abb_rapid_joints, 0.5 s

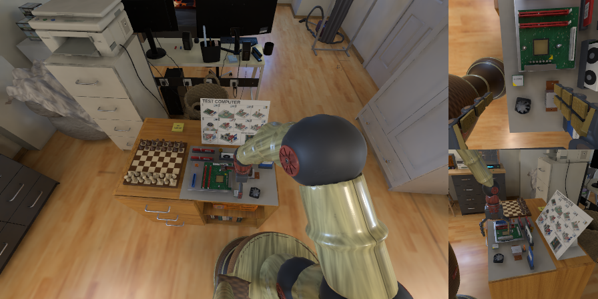R joints -28 -1 52 103 -1 26 111, 399 192 118, 0 -1 -100, 99 12 0, 132. Torso joints 226. Camera 45 207 965, 54 10 -83, 18 -98 0
MoveAbsJ [-27.6,-1.3,52.0,103.4,-0.8,25.8,111.5], vmax, fine, tool0;
g_MoveTo 131.9;
Set_torso [226.2];

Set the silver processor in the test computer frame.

MoveAbsJ [-28.3,-0.2,53.6,103.5,-0.4,22.6,111.8], vmax, fine, tool0;
g_MoveTo 80.8;
